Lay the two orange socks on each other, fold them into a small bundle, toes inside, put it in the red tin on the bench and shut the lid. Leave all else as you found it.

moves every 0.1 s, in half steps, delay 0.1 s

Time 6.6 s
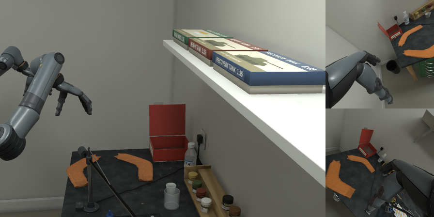C518 R414615594500600500591500542096t517487622i529606624m506607625r482607621e384613506 L346627688499600499409499458096t517513622i529394623m506393625r482393621e254635685

hold
R500498500 L500496500
R500490500e500490500 L500490500e500490500
R500480500e500478500 L500480500e500480500
R498470500e500468498 L498470500e500470500
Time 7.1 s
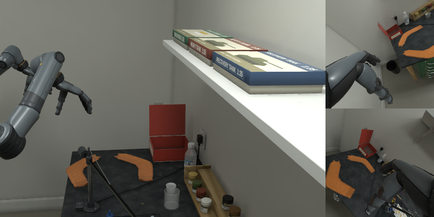C518 R414615594500600500591500542096t517487622i529606624m506607625r482607621e384612506 L346626688499600499409499458096t517513622i529394623m506393625r482393621e254634685

R499462498e500462500 L498462500e500462500
R500452498e500458502 L500452500e500454500
R500448500e499454504 L500448500e502450500
R500450500e500454502 L500450498e500452500
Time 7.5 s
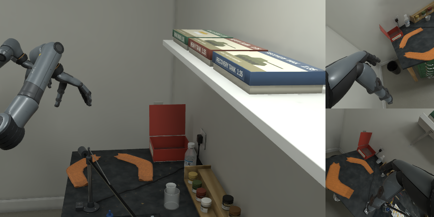C518 R414606593500600500591500542096t517487622i529606624m506607625r482607621e384604506 L346617688499600499409499458096t517513622i529394623m506393625r482393621e254626685

R500454500e500454500 L500454498e500454500
R500456500e500456500 L500456500e500456500
R500458500e500458500 L500458500e500458500
R500458500e500458500 L500458500e500458500
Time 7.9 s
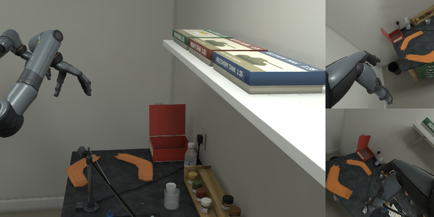C518 R414594593500600500591500542096t517487622i529606624m506607625r482607621e383594507 L346605688499600499409499458096t517513622i529394623m506393625r482393621e254616685

R500456500e500456500 L500456500e500456500
R500456500e500456500 L500456500e500456500
R500458500e500458498 L500458500e500460500
R500460500e500458498 L500460500e500460500
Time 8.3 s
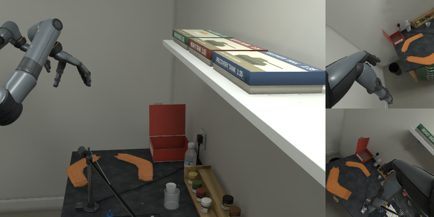C518 R414585594500600500591500542096t517487622i529606624m506607625r482607621e383585507 L346596688499600499409499458096t517513622i529394623m506393625r482393621e254606685

R500456500e500456500 L500456500e500456500
R500454500e500456500 L500454500e500454500
R498452500e500454500 L499454498e500454500
R499454498e500454500 L499454498e500456500
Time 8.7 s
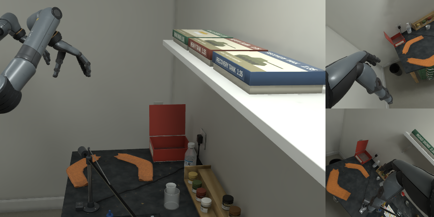C518 R414577594500600500591500542096t517487622i529606624m506607625r482607621e384575507 L346588688499600499409499458096t517513622i529394623m506393625r482393621e254597685

R500456498e500456498 L500456500e500456500
R500458500e500456500 L500456500e500456500
R500458500e500458500 L500458500e500456500
R500458500e500458500 L500458500e500458500
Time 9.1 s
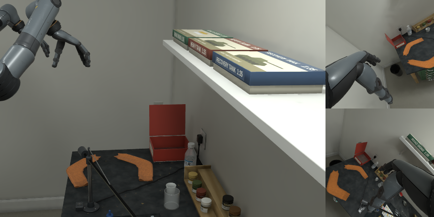C518 R414567593500600500591500542096t517487622i529606624m506607625r482607621e384565507 L346578688499600499409499458096t517513622i529394623m506393625r482393621e254587685

R500462500e500460498 L500462500e500462500
R500472500e501464496 L500472500e498470501
R500482500e501476496 L500482500e498480500
R500492500
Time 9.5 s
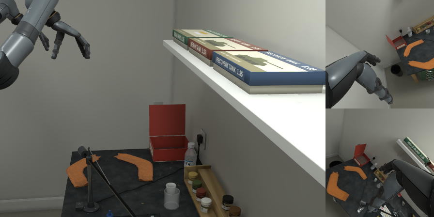C518 R414558594500600500591500542096t517487622i529606624m506607625r482607621e384557506 L346570688499600499409499458096t517513622i529394623m506393625r482393621e254579685

hold
hold
L500496500
hold
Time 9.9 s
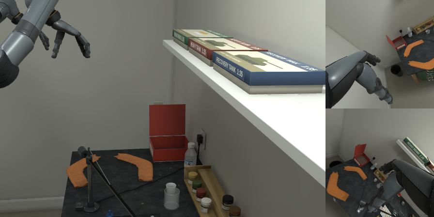C518 R414558594500600500591500542096t517487622i529606624m506607625r482607621e384556506 L346569688499600499409499458096t517513622i529394623m506393625r482393621e254578685

hold
B505500497
B515500491
B527500482
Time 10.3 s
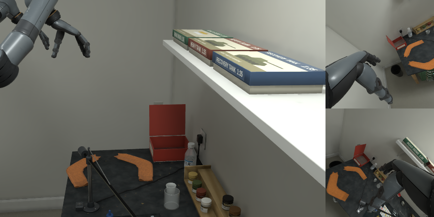C518 R414557593501600500591499542096t517487622i529606624m506607625r482607621e384555506 L347569688500600499409499459096t517513622i529394623m506393625r482393621e255578686

B537499475
B547499469
R511504498 B554498466
L507500497 B559498463
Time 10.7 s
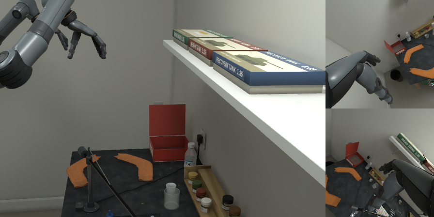C518 R433558589501600500594499534096t517487622i529606624m506607625r482607621e394555505 L374569689499600499406499466096t517513622i529394623m506393625r482393621e278578692

B562498461
L500498498 B563498462
R500500498 B562498462
B558498464
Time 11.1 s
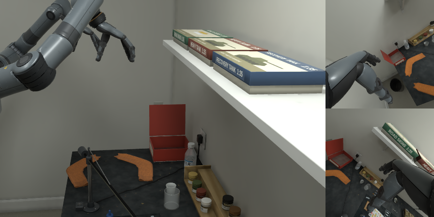C518 R458558581500600500597500525096t517487622i529606624m506607625r482607621e413555501 L409569687499600499403499476096t517513622i529394623m506393625r482393621e318577701

B552498468
B544499473
B535499479
B525499485
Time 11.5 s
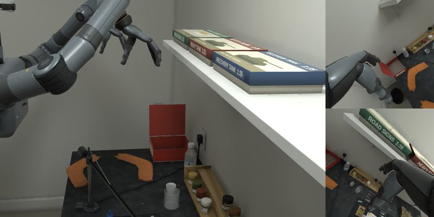C518 R484559570500600500599500514096t517487622i529606623m506607625r482607621e427555495 L447569680499600499401498486096t517513622i529394623m506393625r482393621e354577704

R491496504 L489498502 B514499492
hold
hold
R492494500
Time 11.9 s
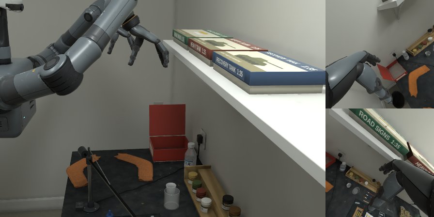C518 R489558568500600500599500512096t517487622i529606623m506607625r482607621e432555494 L454569678499600499401499488096t517513622i529394623m506393625r482393621e365578704

hold
L504500499
hold
hold
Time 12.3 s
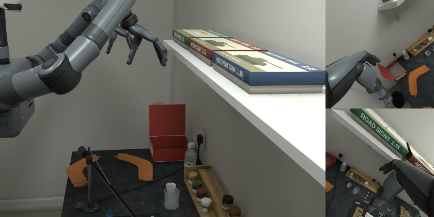C518 R488558568500600500599500512096t517487622i529606623m506607625r482607621e432555494 L453569679499600499401499488096t517513622i529394623m506393625r482393621e364578704

hold
hold
R494500474 L490522498500512500500t500495501i499505501m500506500r501506500 B500500500
R491500444 L481548493500526500500t500489502i499511501m500511500r501511500
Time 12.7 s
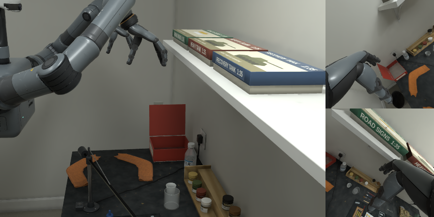C518 R488558568500600500599500512096t517487622i529606623m506607625r482607621e432555494 L452569679499600499401499488096t517513622i529394623m506393625r482393621e364578704

R487500417 L470574489500542500500i499511501m500512500r501512500
R481500399 L460588488500552500500t500488500i499512500m500512500r501512500
R478498392 L454598487502556500500t500489500i499512500m500512500r501512500
R478498392 L454602487502558500500t500490500i499512500m500512500r501512500
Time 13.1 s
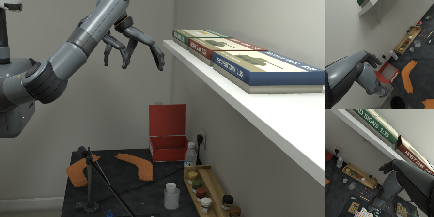C518 R485558549501600500599499512096t517487622i529606623m506607625r482607621e425558481 L445586677500600499402500522074t517499624i528409625m506408625r483408621e362597704

R480500395 L456604487500560502500t500488500i499512500m500512500r501512500e450578476
R483500399 L456604487500560502500t500488500i499511500m500512500r501512500e439554479
R484500418 L456604487502560500500t500490500i500505500m500505500r500505500e446550475
R487500441 L456604487502560500500t500498500i500504500m500505500r500505500e453548472
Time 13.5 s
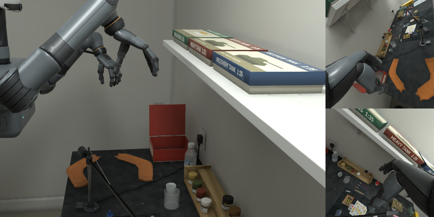C518 R480558526501600501599499512096t517487622i529606623m506607625r482607621e411560467 L435609674500600500422500562046t517485624i526424625m506423625r485423621e351615699

R495498470 L456604487500560500500t500498500r500502500e449522480
L455604489500560502500m500501500e448512486
L457604492502560500500t500490498i500506499m500503499e460510486
L460604488502558500500t500499500i500501500m500501500e463494493
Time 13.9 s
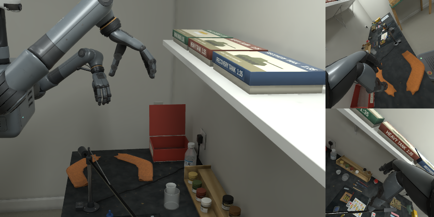C518 R479558521501600500599499512096t517487622i529606623m506607625r482607621e406561463 L425631671500600500457500590040t517482624i526426625m506425625r485426621e340622694

L462606489500550500500t500499500i500499500e466490496
L467608490500542500500
L475608494500532500500t500501500
L481608495500524500500
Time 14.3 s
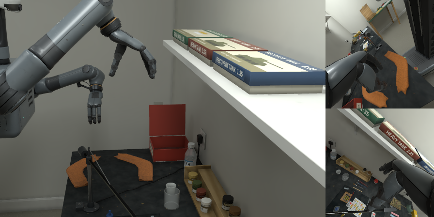C518 R479558521500600500599500512096t517487622i529606623m506607625r482607621e406561463 L417655669500600500491500600037t517480623i526426625m506426625r485426621e333623692

L484608496502520500500
L486600497502516500500
L488578497500512500500
L492554498500508498500
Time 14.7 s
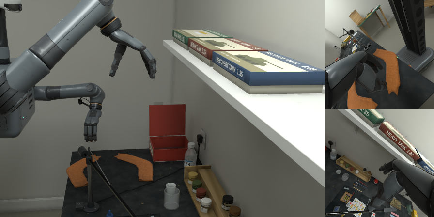C518 R479558521500600500599500512096t517487622i529606623m506607625r482607621e406561463 L414675668500600500504500600038t517480623i526426625m506426625r485426621e331626689

L496526499
hold
L500500498
hold
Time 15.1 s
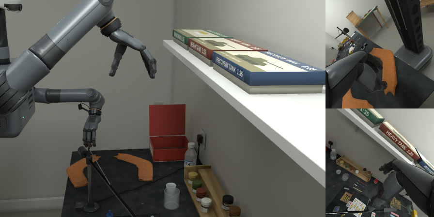C518 R479558521500600500599500512096t517487622i529606623m506607625r482607621e406561463 L413682668500600500507500600038t517480623i526426625m506426625r485426621e331627688

L500502500
L497516495
L492536490500500502500
L491548488
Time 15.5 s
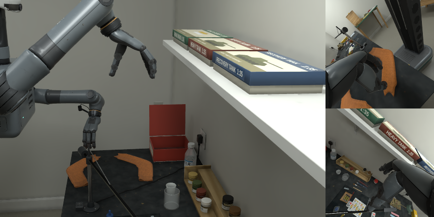C518 R479558521500600500599500512096t517487622i529606623m506607625r482607621e406561463 L412685667500600500507500600038t517480623i526426625m506426625r485426621e331628688

L493554488500498500500
L496550493
L499540498
L500526500
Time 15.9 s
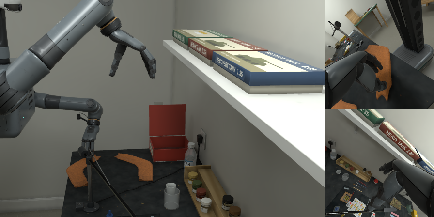C518 R479558521500600500599500512096t517487622i529606623m506607625r482607621e406561463 L411695665500600500506500600038t517480623i526426625m506426625r485426621e331631685

L500514500
L500506500
L500506500
L500506500
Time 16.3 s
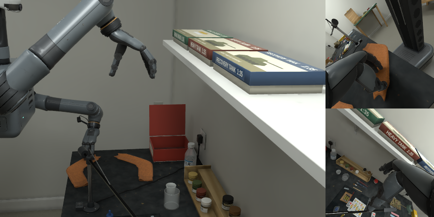C518 R479558521500600500599500512096t517487622i529606623m506607625r482607621e406561463 L411699665500600500506500600038t517480623i526426625m506426625r485426621e331632685

L500506500t500498500i500503500m500503500r500503500
Lt500495500i500505500m500505500r500505500
Lm500505500r500505500
L500502500t500496500i500505500m500505500r500505500
